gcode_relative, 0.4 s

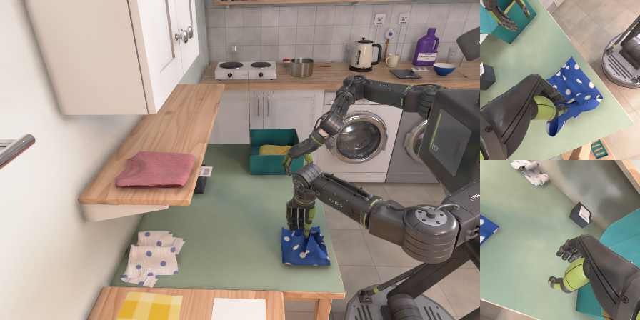R 495 -192 950, 1 0 -100, 100 -1 1, 46, tips 15 16 125, 21 78 125, 4 78 125, -13 78 122, -28 81 109. L 504 120 938, -1 32 -95, -1 95 32, 0, tips 17 -41 125, 22 -54 127, 5 -49 127, -12 -47 122, -27 -49 109. Base. Camera 648 851 1625, 6 -86 -51, -100 -5 -3

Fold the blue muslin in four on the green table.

T1 G91 G1 X0.0 Y-0.3 Z-0.1 A0.0 B0.0 C0.0 S46.5
T2 G91 G1 X0.4 Y-39.2 Z-6.2 A11.2 B0.0 C0.2 S0.0
